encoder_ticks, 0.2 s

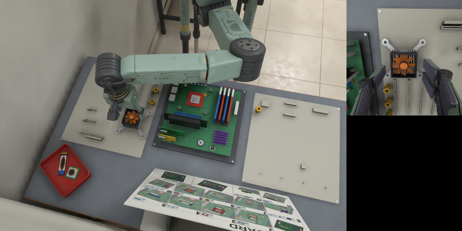R joints -30 111 79 98 67 97 -72, 674 -191 861, 0 0 -100, 0 -100 0, 70. Torso joints 496. Base. Camera 1014 102 1681, -40 -16 -90, -24 97 -7
1707,3311,2950,3167,2815,3149,1232,70,496,0,0,2048

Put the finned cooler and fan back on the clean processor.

1703,3299,2962,3182,2826,3135,1227,70,496,0,0,2048
